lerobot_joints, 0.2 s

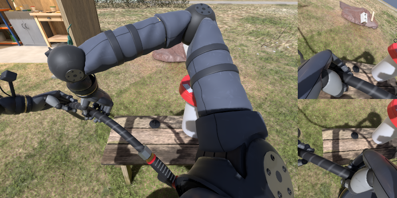R joints -52 143 69 119 -81 88 -19, 466 -133 905, 18 41 -89, 21 -90 -37, 0, tips 14 34 124, 22 52 126, 5 41 120, -12 47 122, -27 48 109. L joints 80 14 -74 65 117 -53 26, 587 -121 881, -55 -65 -53, -81 57 14, 3, tips 0 -32 122, 20 -49 123, 4 -52 126, -11 -72 122, -20 -100 103. Torso joints 498. Head -45 39. Camera 113 -61 1220, 55 -55 -63, -70 -71 0
{"right_j1.pos": -52.0, "right_j2.pos": 143.0, "right_j3.pos": 69.3, "right_j4.pos": 119.1, "right_j5.pos": -80.5, "right_j6.pos": 88.0, "right_j7.pos": -19.1, "right_grip.pos": 0, "right_thumb_x.pos": 14.2, "right_thumb_y.pos": 33.6, "right_thumb_z.pos": 124.1, "right_index_x.pos": 21.5, "right_index_y.pos": 52.4, "right_index_z.pos": 126.2, "right_middle_x.pos": 5.1, "right_middle_y.pos": 40.9, "right_middle_z.pos": 120.4, "right_ring_x.pos": -12.3, "right_ring_y.pos": 46.9, "right_ring_z.pos": 121.8, "right_little_x.pos": -27.4, "right_little_y.pos": 48.2, "right_little_z.pos": 108.8, "left_j1.pos": 80.3, "left_j2.pos": 14.5, "left_j3.pos": -73.8, "left_j4.pos": 65.1, "left_j5.pos": 117.1, "left_j6.pos": -53.5, "left_j7.pos": 26.1, "left_grip.pos": 4, "left_thumb_x.pos": -0.4, "left_thumb_y.pos": -32.1, "left_thumb_z.pos": 122.1, "left_index_x.pos": 20.3, "left_index_y.pos": -48.6, "left_index_z.pos": 123.5, "left_middle_x.pos": 4.1, "left_middle_y.pos": -52.3, "left_middle_z.pos": 125.7, "left_ring_x.pos": -10.7, "left_ring_y.pos": -72.4, "left_ring_z.pos": 121.9, "left_little_x.pos": -20.1, "left_little_y.pos": -100.2, "left_little_z.pos": 102.7, "t1.pos": 497.6, "pan.pos": -44.8, "tilt.pos": 39.0}

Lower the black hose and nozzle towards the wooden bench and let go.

{"right_j1.pos": -51.7, "right_j2.pos": 143.5, "right_j3.pos": 69.4, "right_j4.pos": 119.1, "right_j5.pos": -80.3, "right_j6.pos": 88.2, "right_j7.pos": -18.4, "right_grip.pos": 0, "right_thumb_x.pos": 22.6, "right_thumb_y.pos": 82.3, "right_thumb_z.pos": 95.4, "right_index_x.pos": 17.3, "right_index_y.pos": 22.1, "right_index_z.pos": 110.4, "right_middle_x.pos": 4.9, "right_middle_y.pos": 38.0, "right_middle_z.pos": 118.6, "right_ring_x.pos": -12.3, "right_ring_y.pos": 47.1, "right_ring_z.pos": 121.8, "right_little_x.pos": -27.0, "right_little_y.pos": 48.1, "right_little_z.pos": 108.9, "left_j1.pos": 81.6, "left_j2.pos": 14.2, "left_j3.pos": -74.7, "left_j4.pos": 64.7, "left_j5.pos": 117.2, "left_j6.pos": -54.2, "left_j7.pos": 30.2, "left_grip.pos": 79, "left_thumb_x.pos": 13.7, "left_thumb_y.pos": 5.2, "left_thumb_z.pos": 124.7, "left_index_x.pos": 20.9, "left_index_y.pos": -95.8, "left_index_z.pos": 126.8, "left_middle_x.pos": 3.7, "left_middle_y.pos": -95.1, "left_middle_z.pos": 126.8, "left_ring_x.pos": -12.2, "left_ring_y.pos": -96.9, "left_ring_z.pos": 122.5, "left_little_x.pos": -25.2, "left_little_y.pos": -100.0, "left_little_z.pos": 104.6, "t1.pos": 498.0, "pan.pos": -44.8, "tilt.pos": 39.0}
